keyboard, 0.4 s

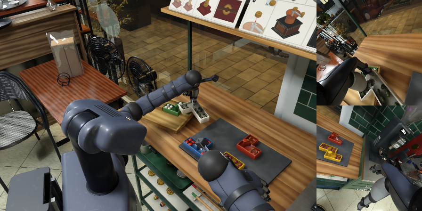R 189 671 438, 0 100 0, 95 0 31, 96, tips 15 -12 123, 21 106 124, 4 106 125, -13 107 122, -28 104 102. L 128 798 1080, 5 100 -2, 8 -3 -100, 7, tips 15 -34 125, 24 -56 126, 6 -57 125, -10 -43 56, -22 -42 51. Base. Camera 1761, -4 60 80, 100 7 0

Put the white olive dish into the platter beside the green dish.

L> a84 w79 k1 q18 x7
